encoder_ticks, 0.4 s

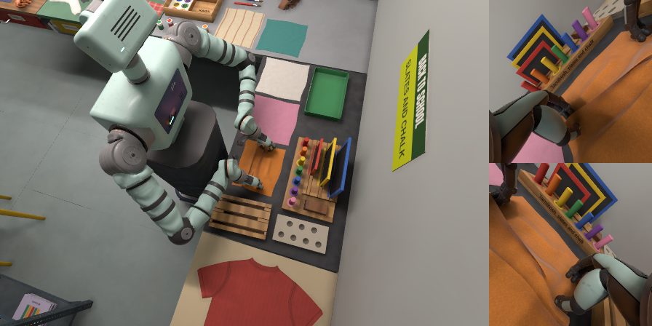R joints 38 39 -74 112 34 -94 116, 382 -103 12, 0 0 -100, 100 -3 0, 34, tips 13 18 104, 18 64 105, 4 65 105. L joints 38 37 -74 110 33 -92 112, 388 90 11, 0 0 -100, -100 2 0, 18, tips 15 -33 100, 18 -62 104, 4 -64 104. Torso joints 324. Base. Camera 486 -371 1049, -16 32 -93, 96 28 -6
2480,2487,1205,3319,2433,983,3363,34,13,18,104,18,64,105,4,65,105,2483,2467,1212,3300,2425,1006,3319,18,15,-33,100,18,-62,104,4,-64,104,324,0,0,2048

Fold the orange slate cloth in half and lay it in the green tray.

2480,2485,1203,3314,2432,987,3362,65,13,4,104,18,74,105,4,75,105,2481,2467,1209,3295,2428,1010,3317,51,13,-9,105,18,-73,105,3,-72,106,323,0,0,2048
